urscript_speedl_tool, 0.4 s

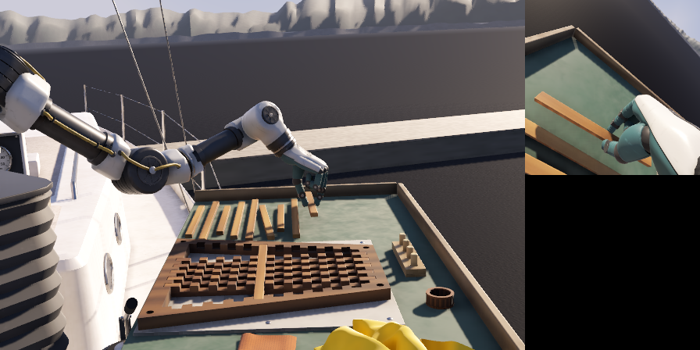R 96 398 1517, 0 100 -1, 100 0 -3, 4, tips 15 33 125, 16 59 126, 7 45 64, -10 42 57, -22 41 52. Base. Camera 448, -1 21 98, 100 5 0

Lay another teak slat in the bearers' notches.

speedl(in_tool([-0.235, 0.013, -0.044, 0.32, -0.02, -0.28]), a=5)
rq_move(255)
set_thumb([0.000, 0.000, 0.000])
set_index([0.000, 0.000, 0.000])
set_middle([0.000, 0.000, 0.000])
set_ring([0.000, 0.000, 0.000])
set_little([0.000, 0.000, 0.000])
set_base([0.000, 0.000, 0.000])
